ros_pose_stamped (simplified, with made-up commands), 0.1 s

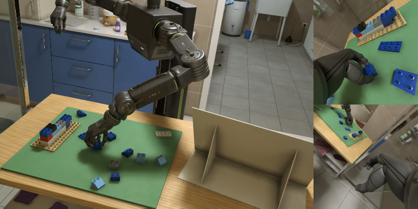R 439 -241 267, 0 0 -100, 61 79 0, 53, tips 13 6 104, 20 72 106, 6 72 105, -8 34 55, -18 33 50. L 506 435 29, -1 -1 -100, -96 27 0, 27, tips 12 -18 104, 20 -57 105, 5 -57 105, -8 -34 54, -18 -33 48. Base. Camera 863 1365 742, -48 -74 -47, -86 50 9
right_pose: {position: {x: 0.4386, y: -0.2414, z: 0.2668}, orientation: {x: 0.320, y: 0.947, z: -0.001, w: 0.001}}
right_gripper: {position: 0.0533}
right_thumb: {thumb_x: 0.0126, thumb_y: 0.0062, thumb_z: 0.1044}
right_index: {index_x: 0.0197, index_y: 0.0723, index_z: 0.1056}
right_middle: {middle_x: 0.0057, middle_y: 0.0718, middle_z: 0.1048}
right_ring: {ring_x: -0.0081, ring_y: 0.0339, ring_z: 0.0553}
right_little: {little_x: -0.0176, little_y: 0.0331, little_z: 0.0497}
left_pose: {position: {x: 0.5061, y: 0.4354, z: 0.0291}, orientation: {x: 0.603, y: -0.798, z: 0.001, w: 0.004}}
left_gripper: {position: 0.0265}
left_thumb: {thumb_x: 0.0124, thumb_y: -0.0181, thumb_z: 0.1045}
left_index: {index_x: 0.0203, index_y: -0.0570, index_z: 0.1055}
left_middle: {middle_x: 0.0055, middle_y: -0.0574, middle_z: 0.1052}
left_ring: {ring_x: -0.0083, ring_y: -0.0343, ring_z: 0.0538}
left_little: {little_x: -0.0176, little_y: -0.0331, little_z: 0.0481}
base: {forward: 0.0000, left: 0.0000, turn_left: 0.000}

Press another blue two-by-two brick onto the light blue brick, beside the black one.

right_pose: {position: {x: 0.4387, y: -0.2413, z: 0.2668}, orientation: {x: 0.320, y: 0.947, z: 0.000, w: 0.000}}
right_gripper: {position: 0.0532}
right_thumb: {thumb_x: 0.0126, thumb_y: 0.0060, thumb_z: 0.1044}
right_index: {index_x: 0.0196, index_y: 0.0724, index_z: 0.1056}
right_middle: {middle_x: 0.0057, middle_y: 0.0723, middle_z: 0.1048}
right_ring: {ring_x: -0.0081, ring_y: 0.0338, ring_z: 0.0549}
right_little: {little_x: -0.0174, little_y: 0.0331, little_z: 0.0499}
left_pose: {position: {x: 0.5116, y: 0.4295, z: 0.0522}, orientation: {x: 0.585, y: -0.811, z: 0.000, w: 0.004}}
left_gripper: {position: 0.0115}
left_thumb: {thumb_x: 0.0147, thumb_y: -0.0426, thumb_z: 0.0967}
left_index: {index_x: 0.0183, index_y: -0.0440, index_z: 0.1015}
left_middle: {middle_x: 0.0045, middle_y: -0.0454, middle_z: 0.1002}
left_ring: {ring_x: -0.0083, ring_y: -0.0343, ring_z: 0.0518}
left_little: {little_x: -0.0176, little_y: -0.0331, little_z: 0.0461}
